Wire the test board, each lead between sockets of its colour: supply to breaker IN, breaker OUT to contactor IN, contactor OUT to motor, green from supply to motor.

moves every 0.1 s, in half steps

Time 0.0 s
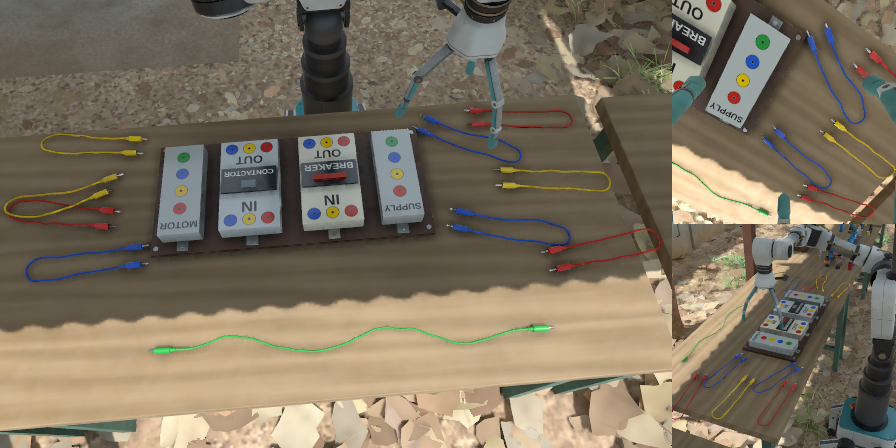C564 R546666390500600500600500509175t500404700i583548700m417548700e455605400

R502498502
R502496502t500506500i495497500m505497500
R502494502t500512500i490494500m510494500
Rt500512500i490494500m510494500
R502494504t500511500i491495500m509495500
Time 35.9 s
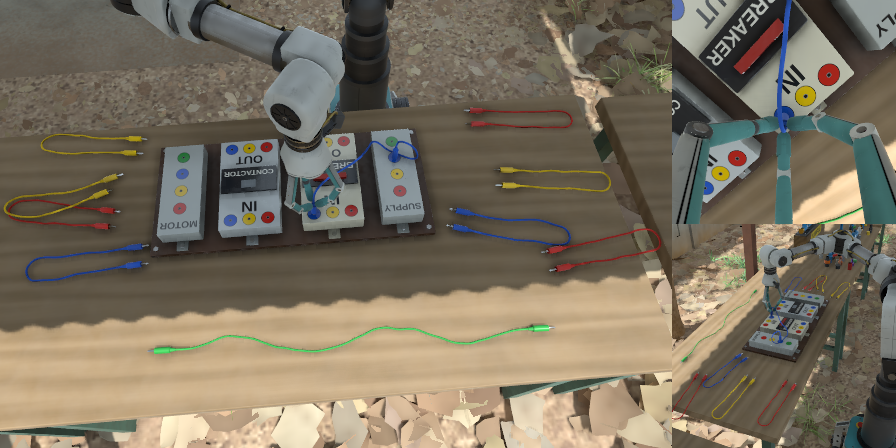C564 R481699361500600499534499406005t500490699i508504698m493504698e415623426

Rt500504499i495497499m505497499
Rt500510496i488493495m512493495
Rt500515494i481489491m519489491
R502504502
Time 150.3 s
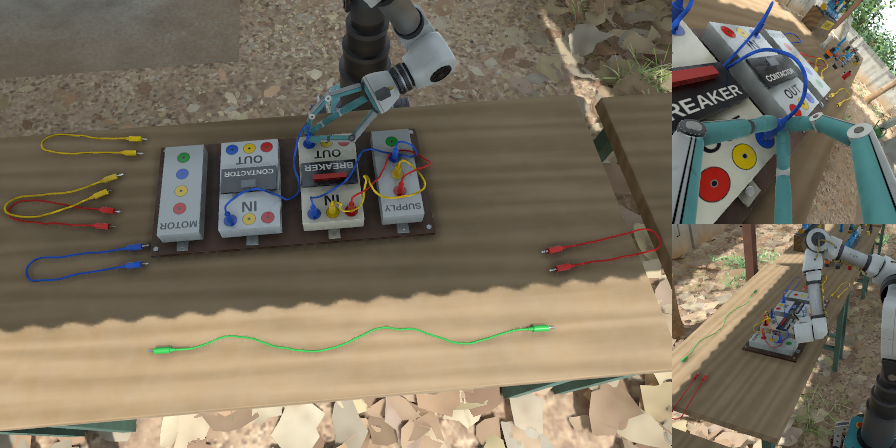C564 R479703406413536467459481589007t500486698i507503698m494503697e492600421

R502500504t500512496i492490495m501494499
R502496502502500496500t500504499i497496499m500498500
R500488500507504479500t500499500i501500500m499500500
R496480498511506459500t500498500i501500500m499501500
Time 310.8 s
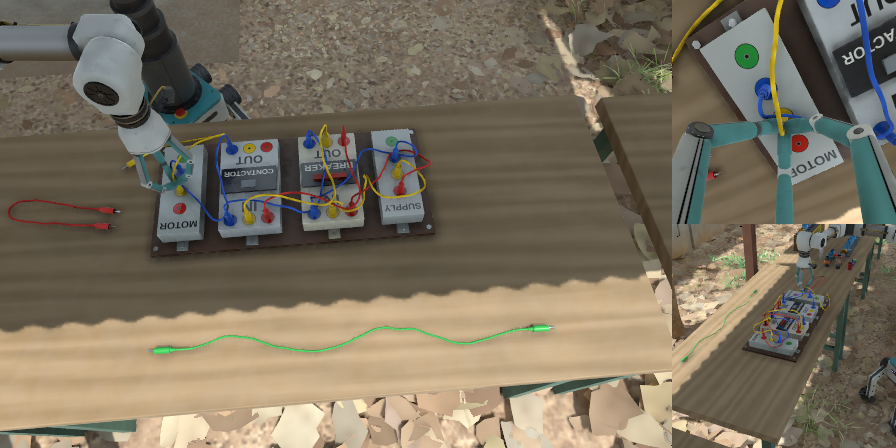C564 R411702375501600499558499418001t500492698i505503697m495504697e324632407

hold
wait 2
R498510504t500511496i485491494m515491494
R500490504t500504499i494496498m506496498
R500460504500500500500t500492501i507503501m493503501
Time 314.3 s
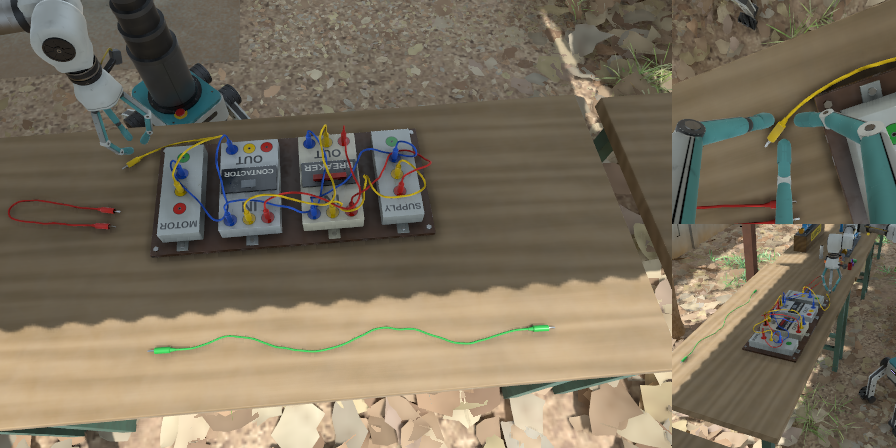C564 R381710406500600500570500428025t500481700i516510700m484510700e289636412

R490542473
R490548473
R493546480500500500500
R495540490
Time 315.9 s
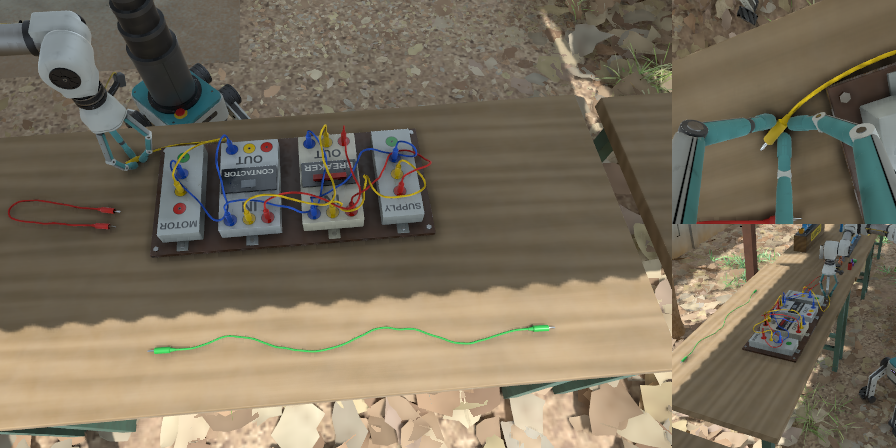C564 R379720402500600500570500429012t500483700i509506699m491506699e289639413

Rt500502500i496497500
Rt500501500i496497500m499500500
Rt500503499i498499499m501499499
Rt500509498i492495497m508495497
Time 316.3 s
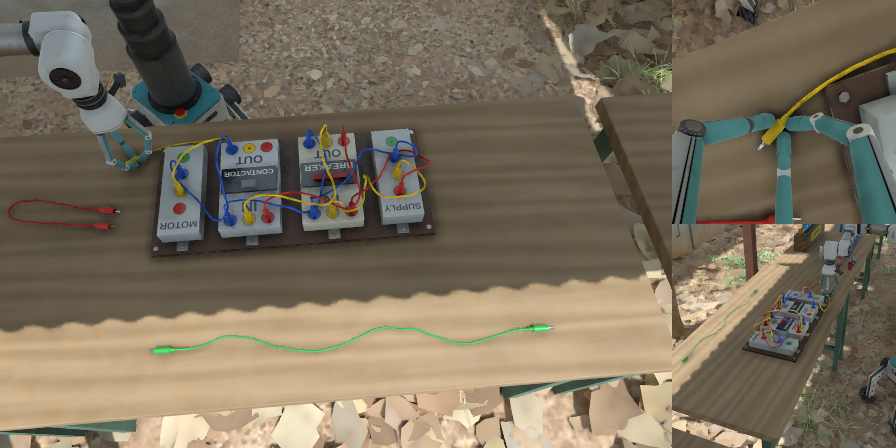C564 R379720402500600500570500429011t500482700i508504699m492505699e289639413

Rt500515495i485492493m516491493
Rt500518495i482489492m518489492
Rt500517495
Rm515490493
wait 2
R500478502e498488500
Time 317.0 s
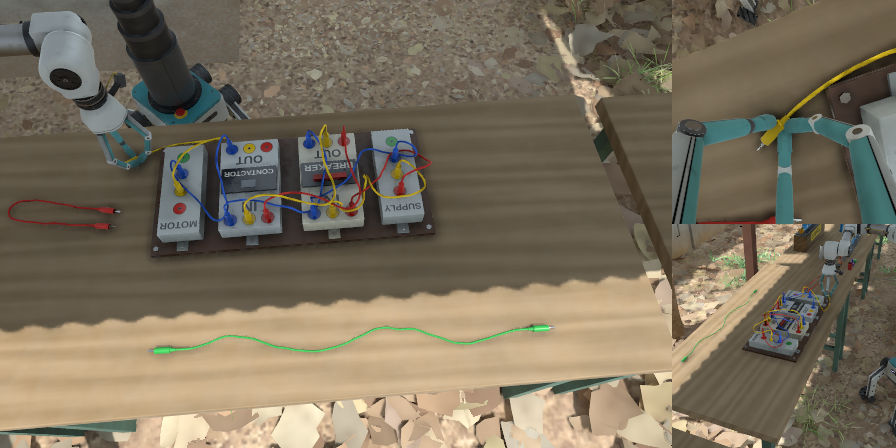C564 R379720402500600500570500429005t500484699i505503698m496503698e289639413

R500444502498496500500
R500406504492476501500
R501380508486450503500t500510497i489492495m510492496
R501378512478424508500
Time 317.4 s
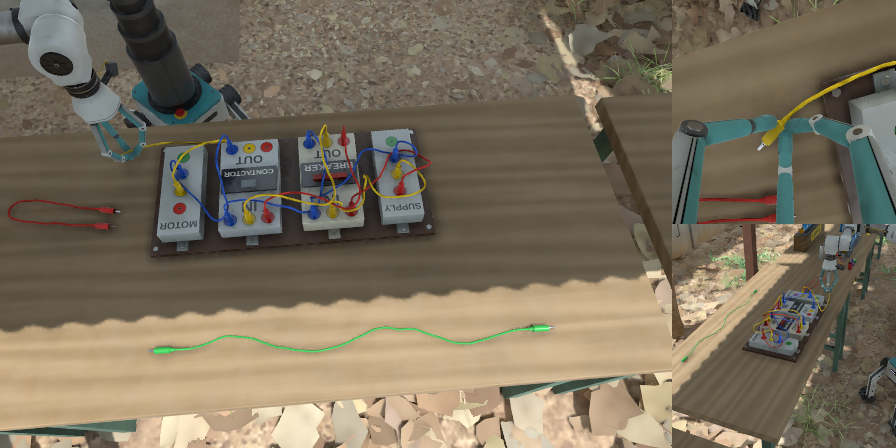C564 R379710402500600498576499435005t500485699i505504699m496504698e288636413

R507386512473406514500m510492495
R519400511471396520500e533466492
R531412510470392524500
R545428511472390528500
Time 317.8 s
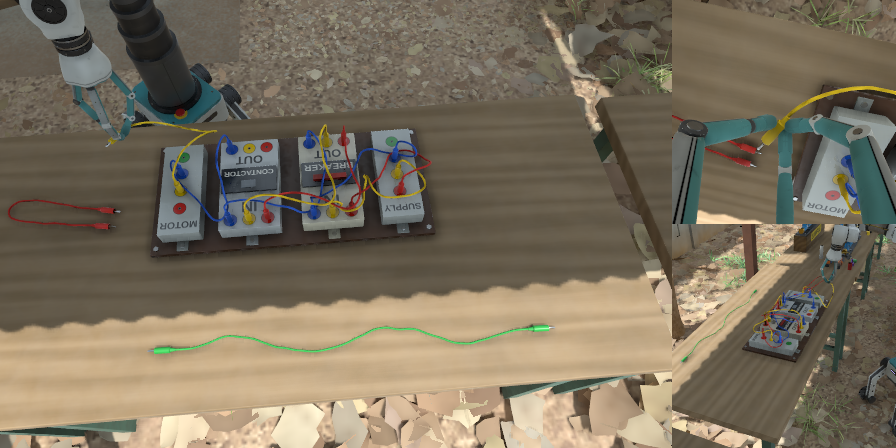C564 R381694402497598482598500481006t500485699i505504699m496504698e292631411

R557444510470390534500
R565458509473390538500
R571468509473392544500e593476487
R571476509473394548500e594476491
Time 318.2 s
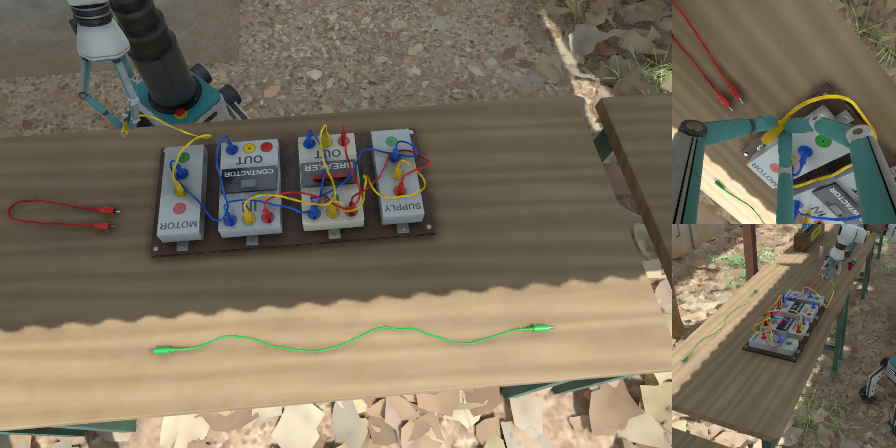C564 R390687402494594466591520537006t500485699i505504699m496504698e305627409

R573484509474396552500t500512496i487491494m512491494e594460497
R573488509474398556500t500514496i485490493m514490493e595440505
R571492511474400562500t500515495i483489492m516489492e599428515
R571494511475402566500e602418523
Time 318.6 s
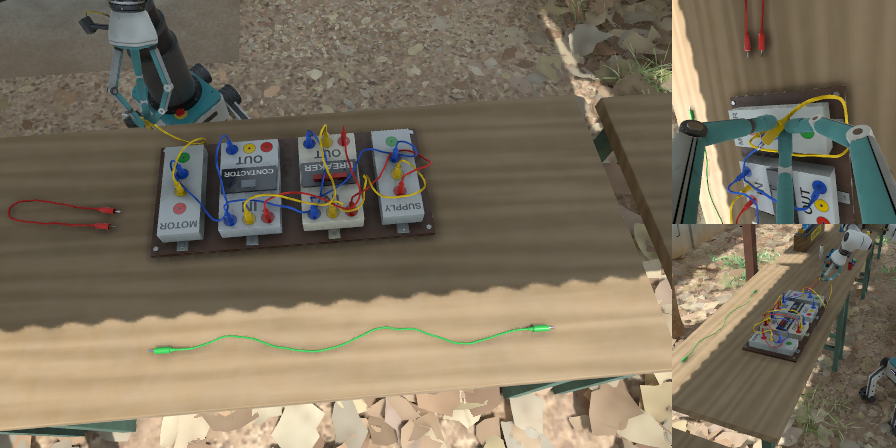C564 R401684401491586449550548572005t500485699i505504699m496504698e321619409

R571496509475406570500e604430526
R571498507477410574500e607444530
R571498507478412578500
R573498507478416582500
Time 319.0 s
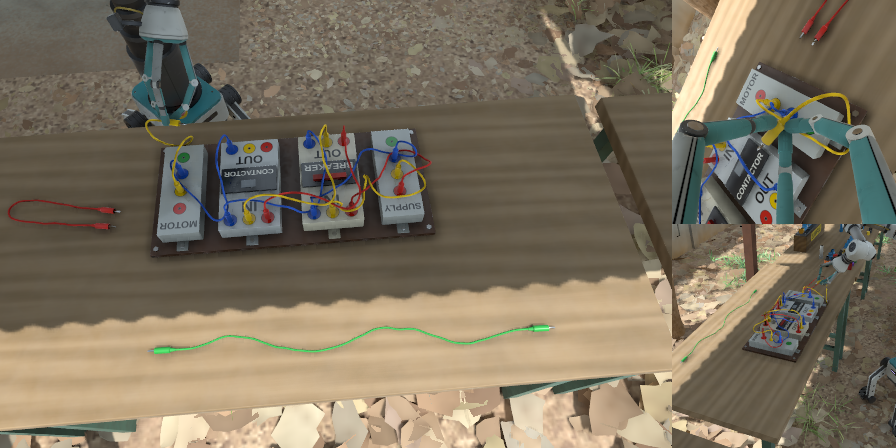C564 R412684401488575435490565576005t500485699i505504698m496504698e338609413

R575498507478420586500
R577500508481424590500
R581500508481428594500
R583504508481432596500
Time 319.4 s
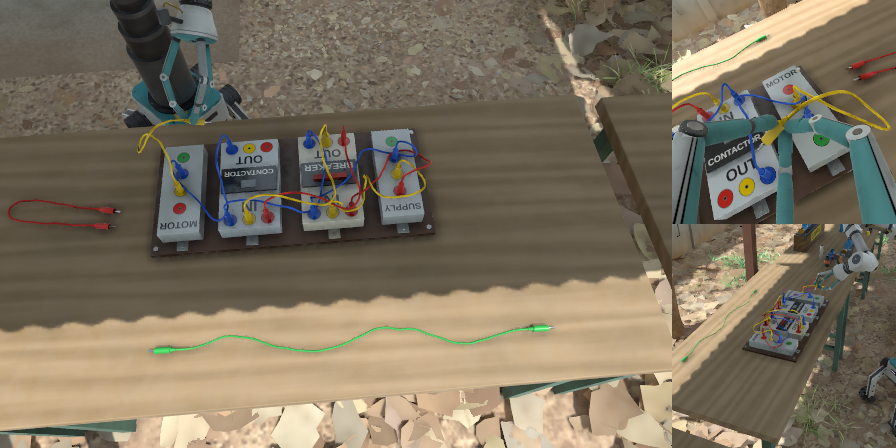C564 R423683400486562422434553554005t500485699i505504698m496504698e356606420

R587508508481436598500
R589518506481440600500
R589530506483446599500
R575550505485454589500e608532572
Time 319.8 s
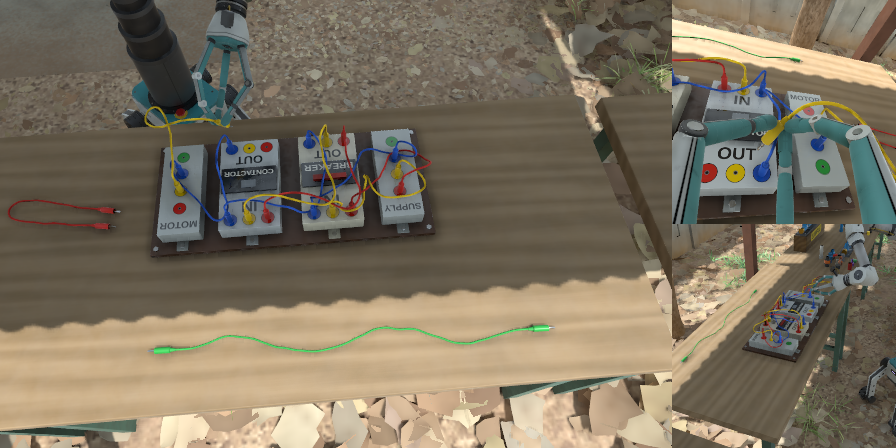C564 R436684400484546413404513524005t500485699i505504698m496504698e374606430

R553570506488464577500e584556552
R529576506492476553500e560564532
R512570503t500513496i486491494m513491494
R504548504t500510497i489492495m510492495
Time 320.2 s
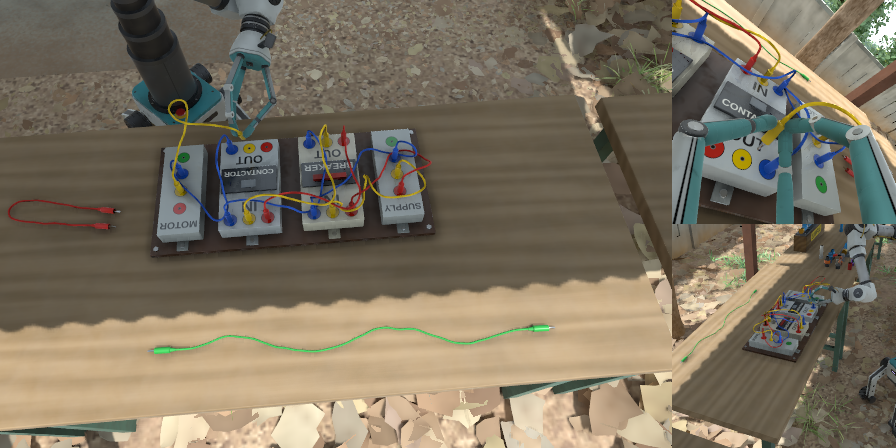C564 R443695400484536408402480509005t500485699i505504699m496504698e386614437

R500526502
hold
hold
hold
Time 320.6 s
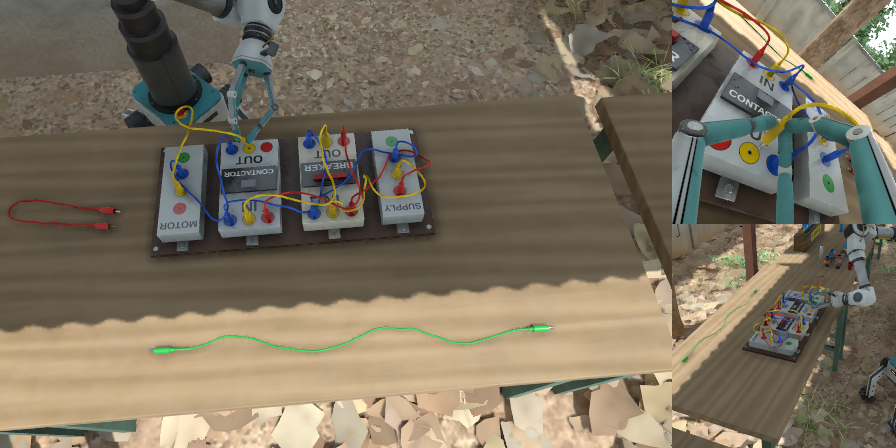C564 R443698400484536408403478508006t500485699i505504699m496504698e387617437

hold
hold
R500504504498500498500
R502510504498500496500
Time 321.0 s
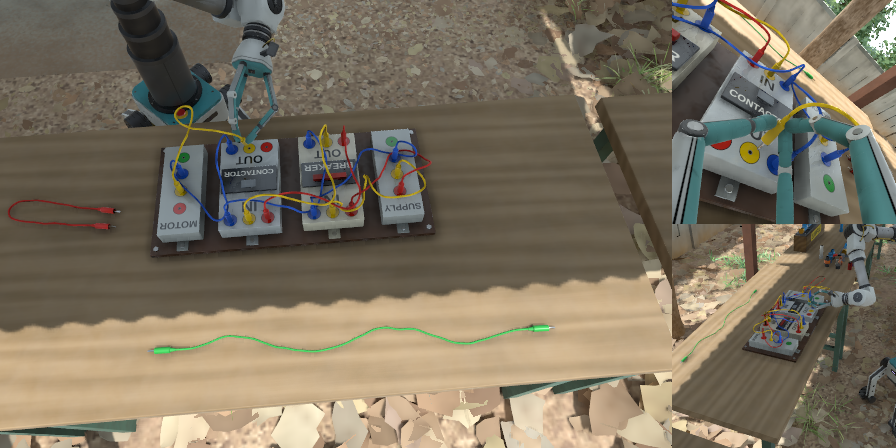C564 R443698400484536408403479508006t500485699i505504699m496504698e387617437

R502516504
R502514504
R500512502
R500510504
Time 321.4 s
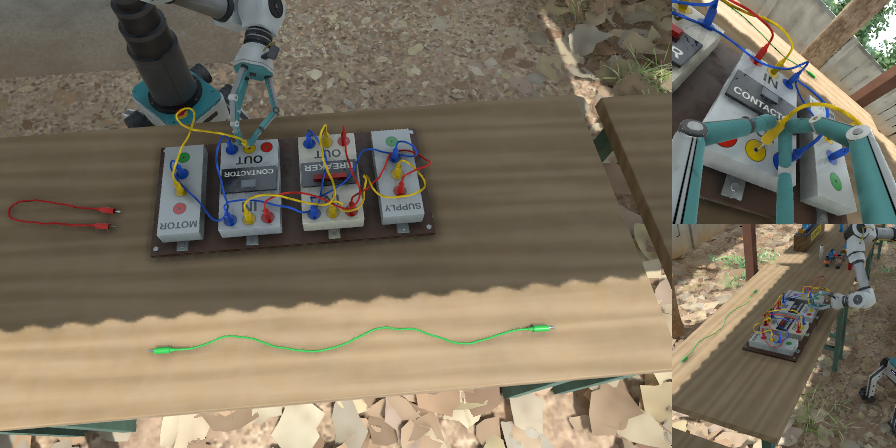C564 R444701400485536408402480508006t500485699i505504699m496504698e388619437

R501506510
R501502518
R504498522
R502500524t500511496i488491494m511492494
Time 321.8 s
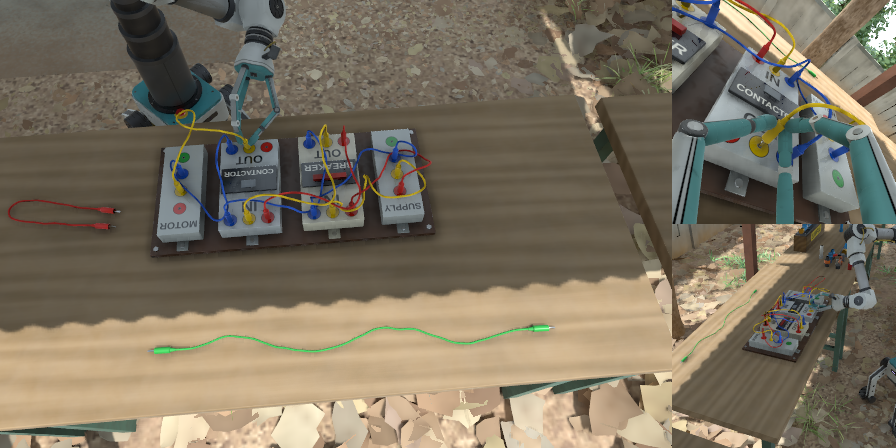C564 R444702401485535408402480508006t500485699i505504699m496504698e388620438

R501502520t500513496i486490493m513491493
R501504514t500515495i484489492m515490492
R501506510i483489492
R500508506
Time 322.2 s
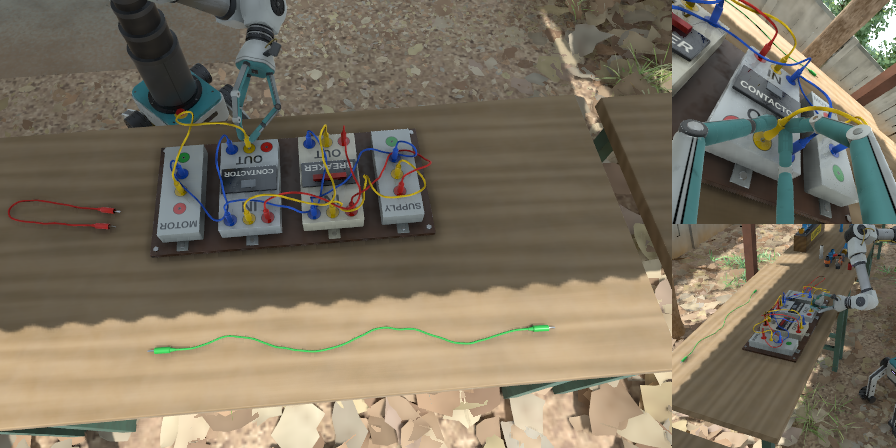C564 R444702403485535408402480508005t500485699i506504699m497504698e389620438

R500510504m514490493
R498512502
hold
R498510502
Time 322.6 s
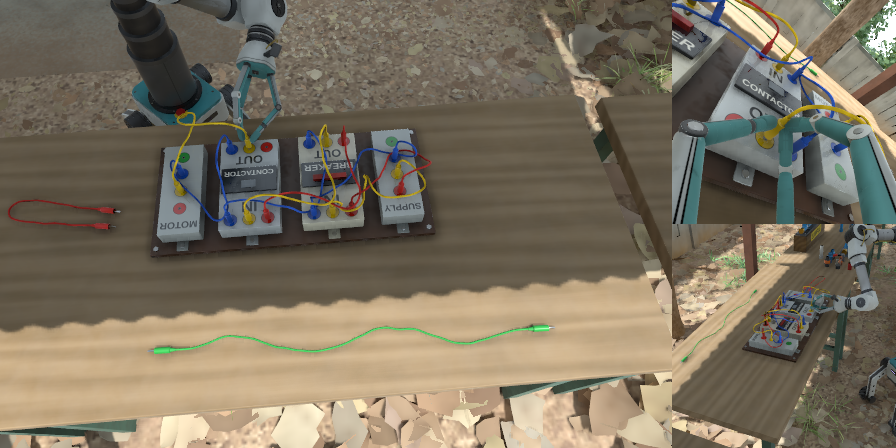C564 R444703404485535408402481508005t500485699i506504699m498503697e390621438

hold
hold
Ri483490492m511491494
R498500502500500500500t500507498i492495497m506496498
R500496502502500500500t500499500i500500501m500500501
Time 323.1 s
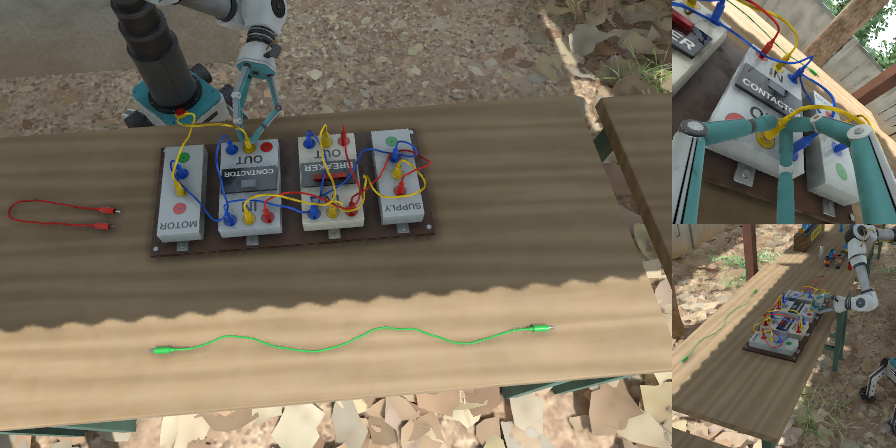C564 R444703404485535408402481508006t500485699i507505699m498504698e390621438

R500488500520502495500i501500500m499500500
R500480496541506491500t500498500i501500499m498500499
R499468488569512483500t500498500i501500499m498501499
R501462484591516477500t500497500i502501500m497502500
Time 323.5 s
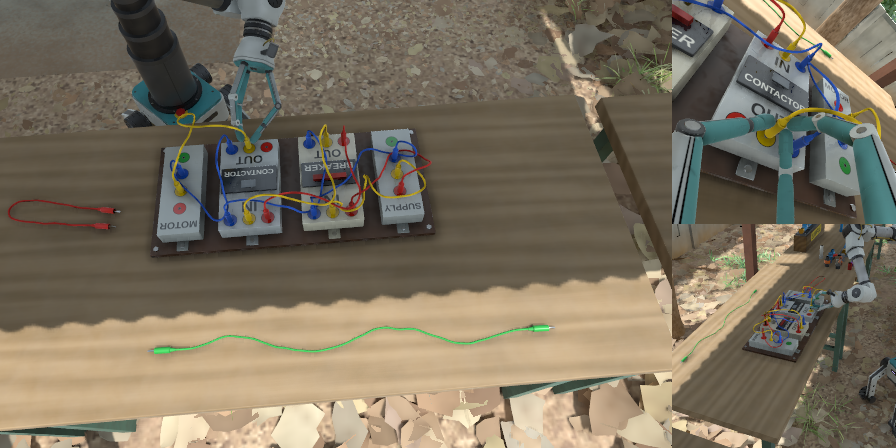C564 R444702403484555418402484508010t500482699i509506699m495505697e384617434

R501460480606518472500i503501500
R500464476614518470500t500499500i504502500m495502501e367486415
R500468474612518468500t500501500i506503500m493503501
R500474474604516470500i507504501m493502501
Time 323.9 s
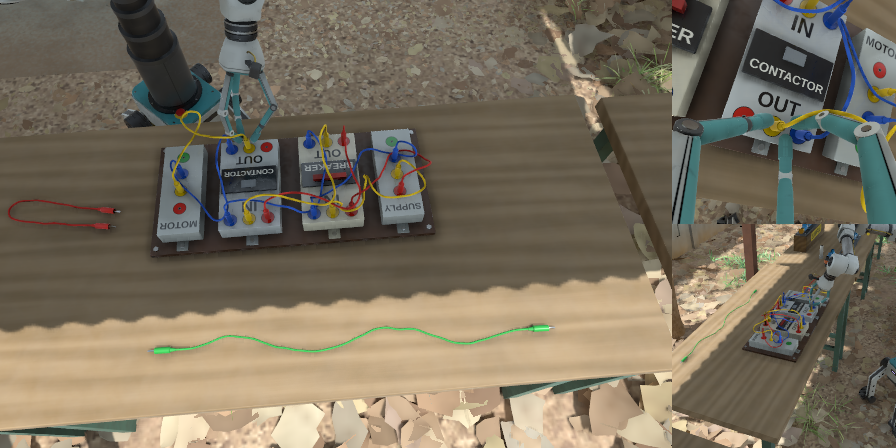C564 R444700402490593463401494512019t500481699i513508699m489508698e364613421

R501482480586514474500i506503501m495501501
R501490484567510479500t500501501i500500501m500498501
R499494492541506487500t500503501i497498501m502498501
Rt500504500m503498500
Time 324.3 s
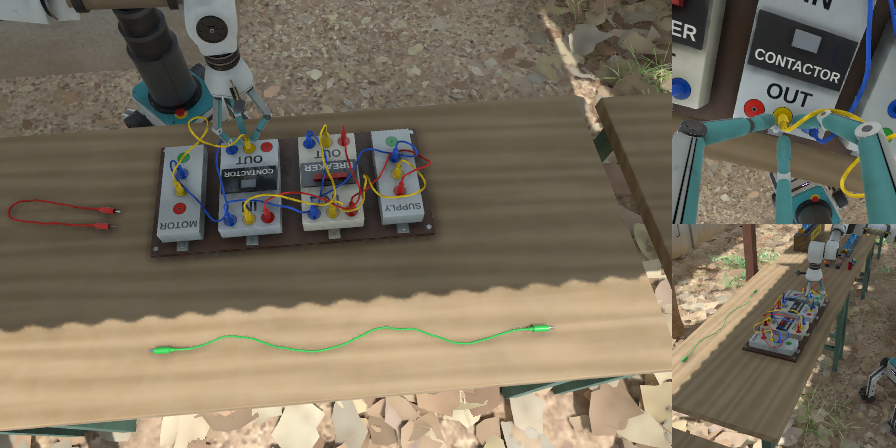C564 R445699402499600497401500516018t500484700i513508700m488507700e354618415

Rt500502499i498498499m502499499
Rt500507498i492495497m509495497
Rt500504500i496497500m503498500
R500498502500500500500
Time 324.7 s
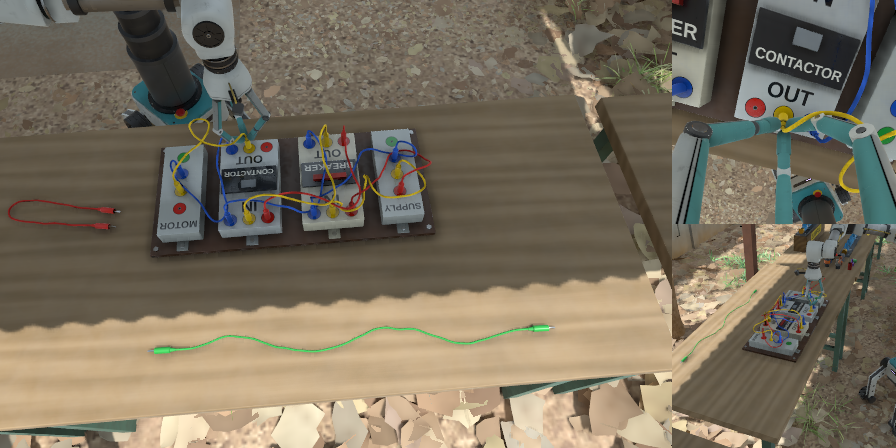C564 R445699402500600500401500517007t500489699i508505700m492504699e354619415

Rt500499501i501500501m499501501
Rt500507498i492495497m509495497
Rt500513495i484490492m517491493
Rt500516494i481488491m519489491
R498502504i481489491
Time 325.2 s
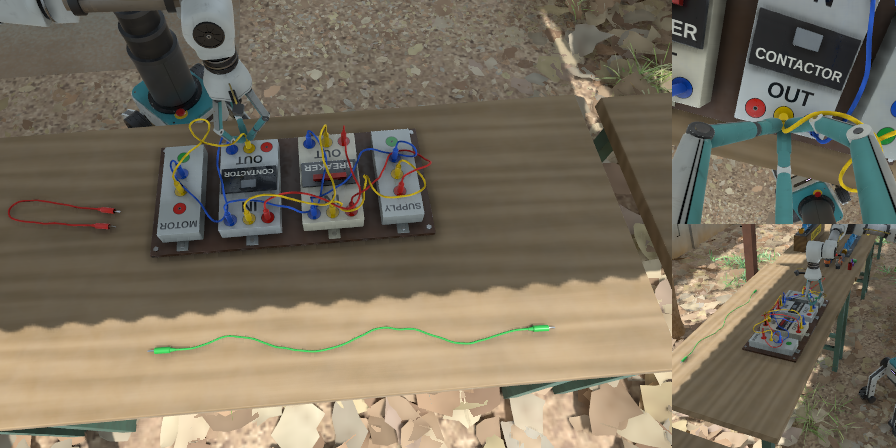C564 R445699402500600500401500517001t500492698i506504698m496503698e354619415

R498508504
R498518504
R496528502
R494534502e504512498
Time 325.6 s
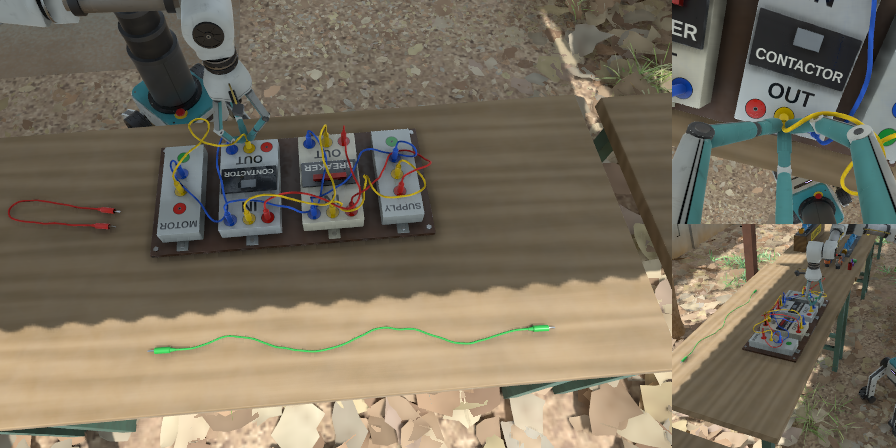C564 R445700402501600499401501517000t500492698i505504698m497502697e354619415

R492540503
hold
hold
Rt500509497i488493496m510494497
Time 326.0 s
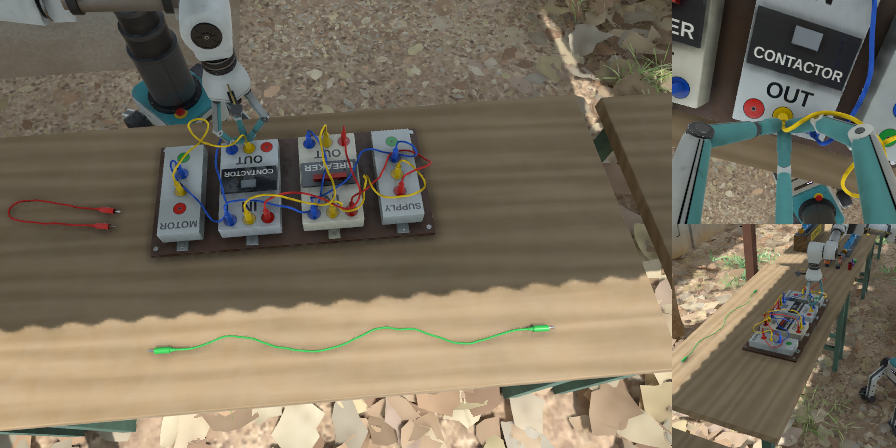C564 R445701402501600499401502517000t500491698i506504697m497502696e353619415

Rt500505499i493496499m505497500
hold
Rt500507498i491493497m507495498
R496524500t500508497i490492496m508494497
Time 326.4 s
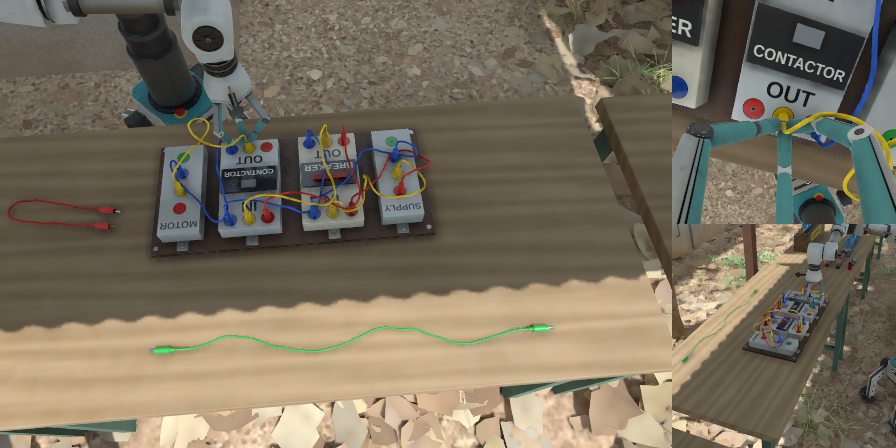C564 R445702402501600499401501516001t500491698i506505698m497503697e353620415

Rt500509497i489492495m510494497
R498518500t500508497i490492495m508494497
R498504502t500502499i497496498m501499500
R500480502t500496501i505501501m493503502
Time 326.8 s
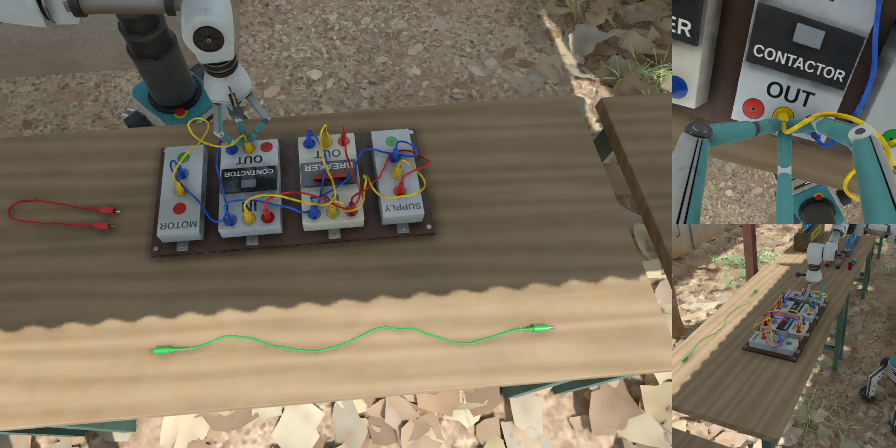C564 R445702402501600499401501517002t500490698i506505698m496503697e354620415

R500446502500500500500t500490502i510504502m487507503
R492408501498506498500t500490502i512505502m486507503
R471372494498518498500i511505501m492504501e470444500
R439372482498534500500t500499500i508503500m498501500
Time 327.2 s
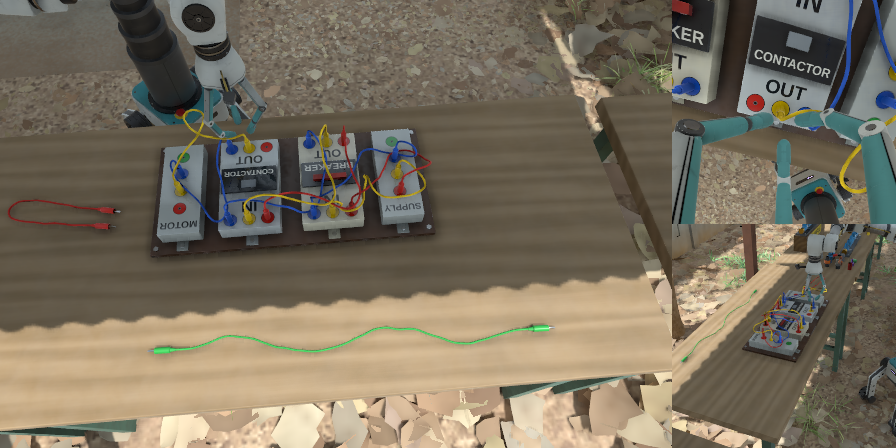C564 R443689401501600499402501521027t500480700i518510700m483510700e352616415

R399398463500550500500i503501500
R368436450502562500500i499499500e380472477
R347468441502570500500i497499500e360492474
R339488438502576500500i497499500e358502478
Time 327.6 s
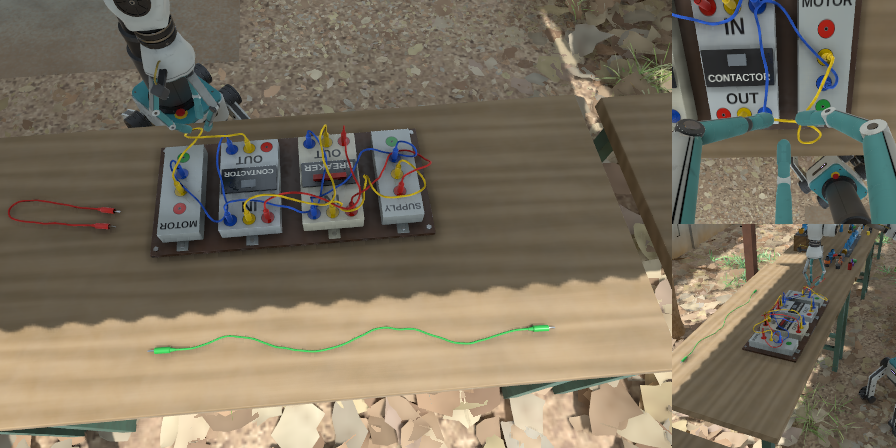C564 R424679394501600499414502551027t500481700i518510700m483510700e335609412

R339502438502582502500e358516484
R339508438502584502500e363524490
R341514437502586502500e363530498
R341524437500586502500e368536504
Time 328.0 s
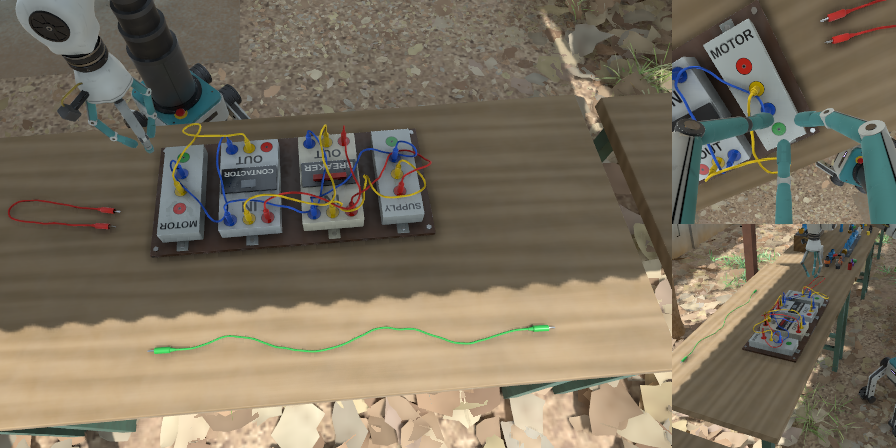C564 R399681384501600499444501583026t500481700i517510700m483510700e313612411

R343536439500584502500e372542509
R349554441500580502500e383548513
R358572444500574500500
R374590453500566500500
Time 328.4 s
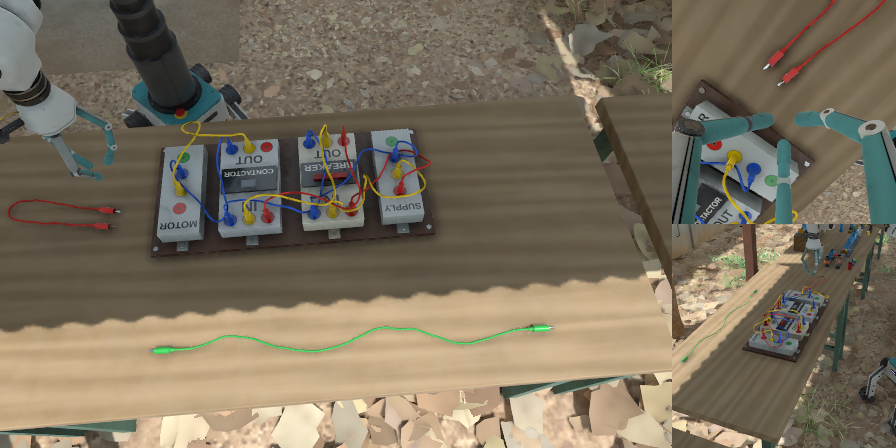C564 R379687376501600499478501598026t500481700i517510700m483510700e294618413

R397604461500554502500
R424602472500540502500
R447592482500524502500
R465570489
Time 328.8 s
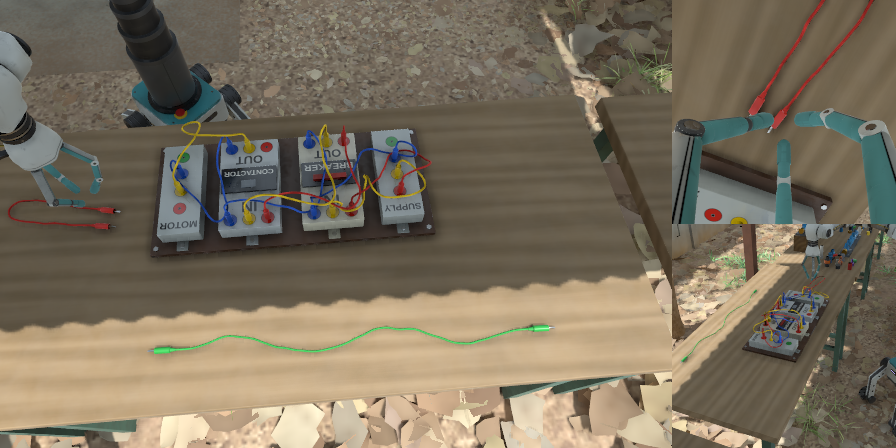C564 R364705370500600500504500600026t500481700i517510700m483510700e284626415

R480544495
R490520499498502500500
R496506502
hold
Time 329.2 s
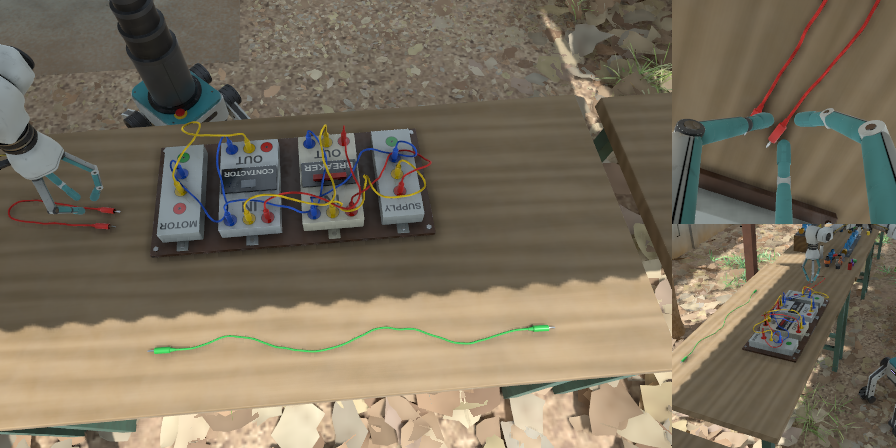C564 R362709369500600500505500600026t500481700i517510700m483510700e282629415

hold
hold
R511510509
R521526514
R529540518502500500500
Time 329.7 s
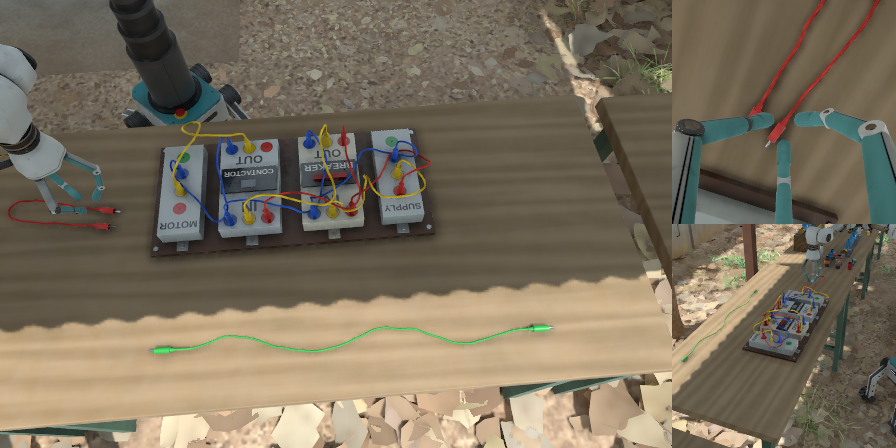C564 R363710370500600499505501600026t500481700i517510700m483510700e283629415

R529548518e523498490
R521546514
R513542511500500498500
R507534508
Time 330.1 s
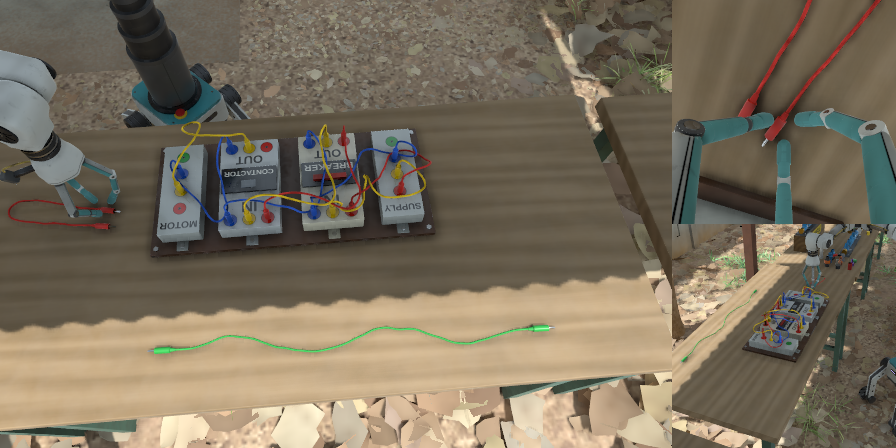C564 R367718372500600500505500600026t500481700i517510700m483510700e286629414

R500530504
hold
R498512504
Rt500505500i496498500m504498500
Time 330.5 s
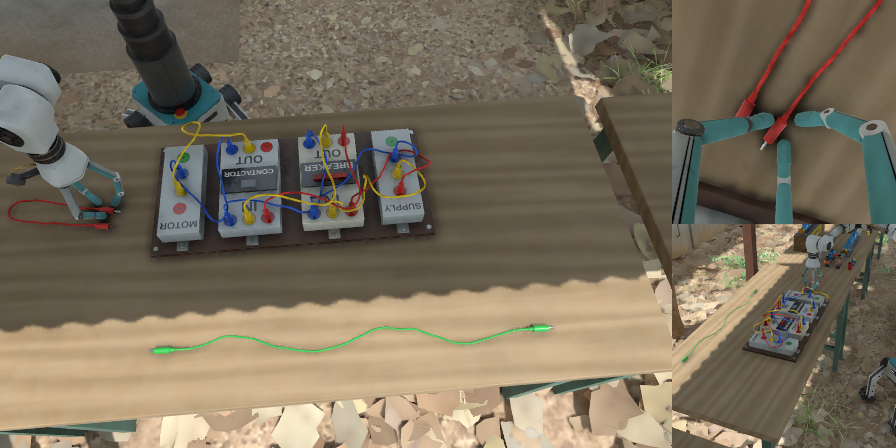C564 R367720372501600500505500600026t500481699i517510699m483510699e286629414

hold
Rt500505500
Rt500505500i496498500m504497500
Rt500505500i497498500
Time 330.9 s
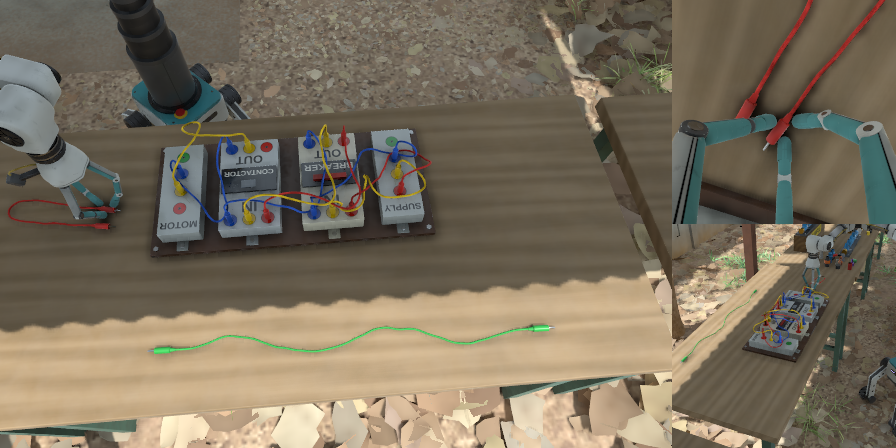C564 R368720372501600499505501600018t500484700i514508699m487508699e287629414

Rt500505500i497498500m504497500
Rt500501500i497498500m504497500
Ri497497500m499500500
Ri497497500m499500500
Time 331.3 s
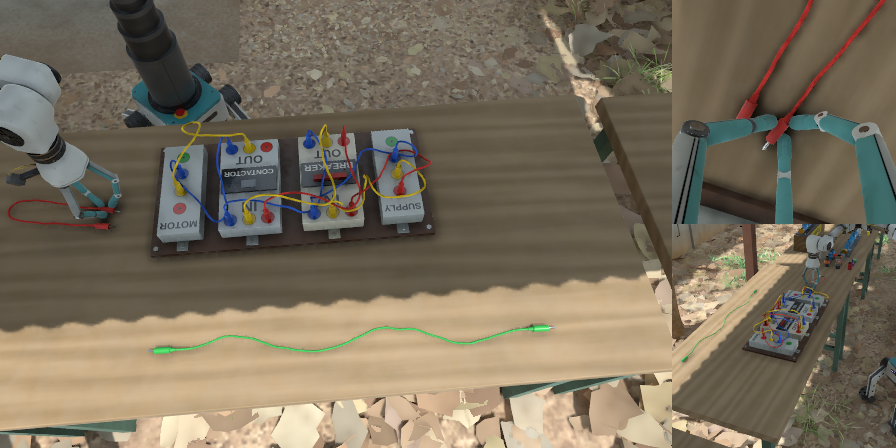C564 R368720372501600499505501600014t500485700i511507699m489506699e286629414

Rt500505499i496498499m505497499
Rt500511496i490494496m512493495
Rt500517494i484491493m519489492
Ri484490493m514490493
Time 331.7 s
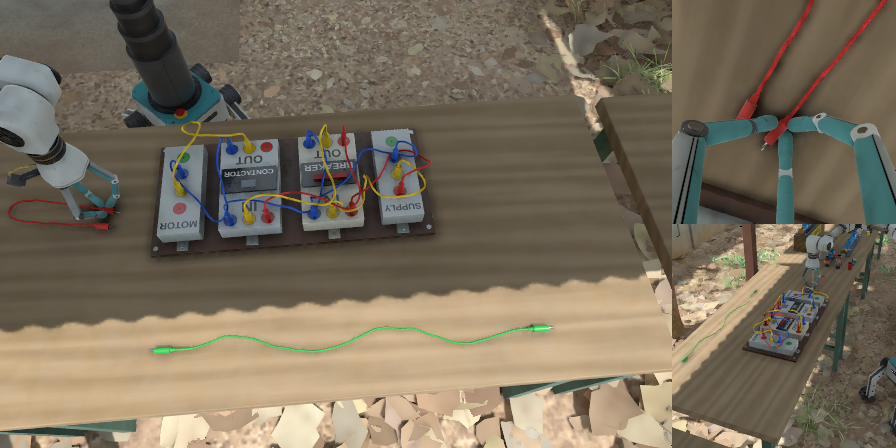C564 R367720371501600499505501600008t500486698i508506698m495506697e286629414

Rm509489495
Ri486489494m508489496
Ri487489494
hold
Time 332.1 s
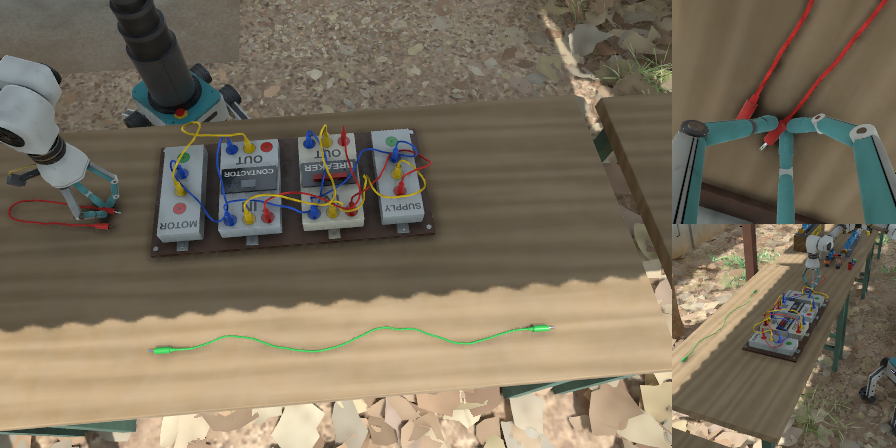C564 R367720372501600499505501600007t500486698i507506698m496505697e286629414

Ri488488494m508488495
hold
R498492506
R502462504500500500500i488488494m507487496
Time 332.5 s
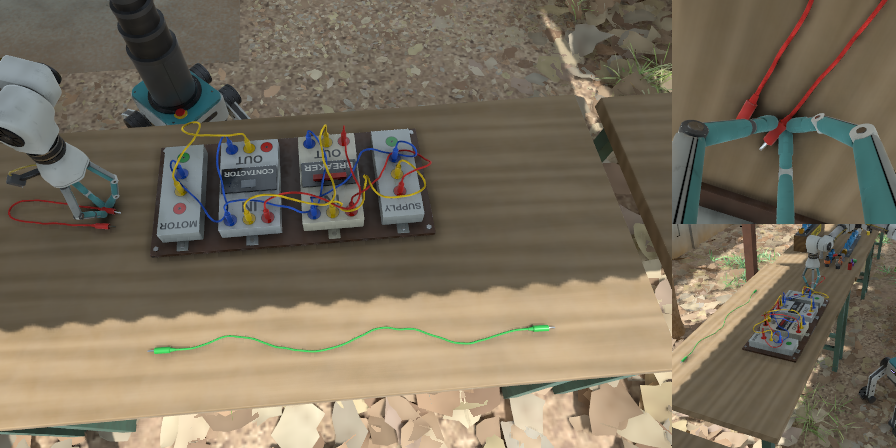C564 R367720372501600499505501600007t500486698i507505698m496505697e286629414

R510430499504510496500
R522398496509528487500t500514496i492490496m504490497
R530388494519550481500t500512497i496492497m502492498
R534392494528568476500t500513496e502480502
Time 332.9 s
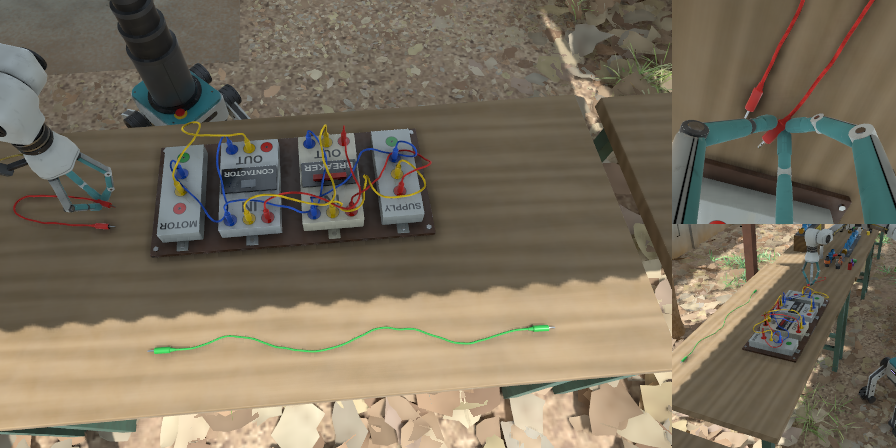C564 R370709371506600502516497599007t500485699i507504698m494504698e286628414

R536404493536580473500t500515495i496492497m501492498e502482502
R540414493544586473500e506484500
R542426493548588474500e510488497
R545436491555586478500e520490495
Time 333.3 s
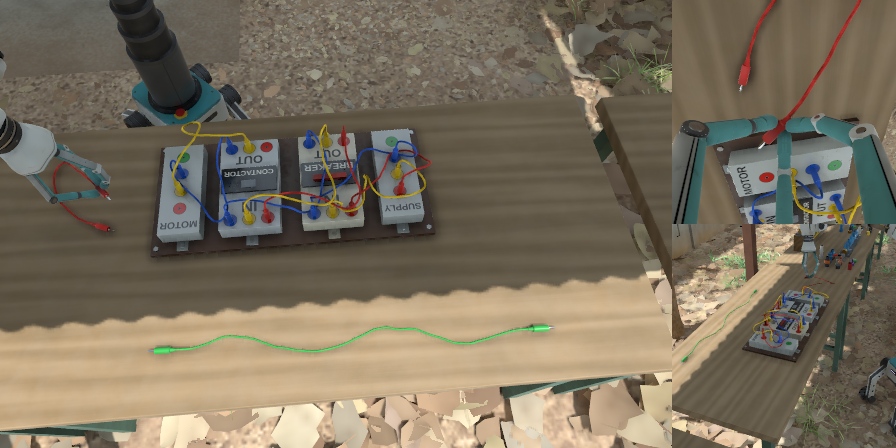C564 R376697371521597515549477584007t500485699i507505698m494504698e286625414

R549446490559584482500e526492494
R553454490563582485500i497491497e535496489
R557462490567580487500e541496487
R559470490572578491500
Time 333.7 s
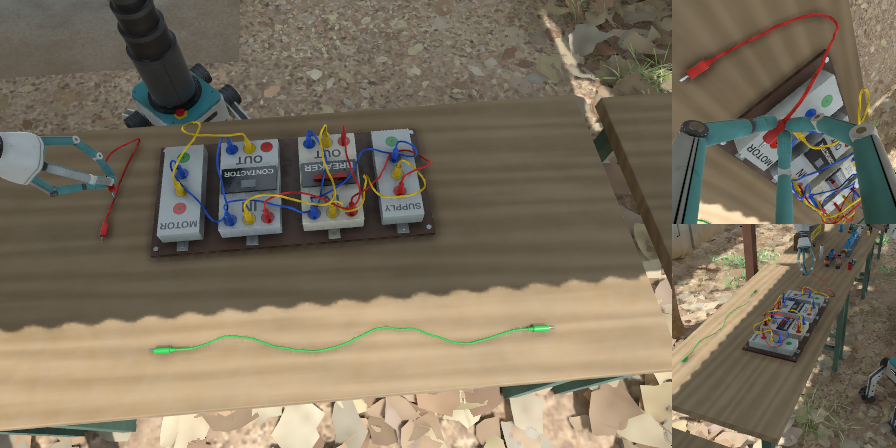C564 R385688370541587529575450544007t500485699i507505698m494504698e290624413

R563476489576574494500t500516494i494489496m502491497
R567484489578570496500t500518494i493488496m504489497
R571490489582566500500t500518493i491487494m506488496
R575496488584560502500t500517494i491487495e585542480
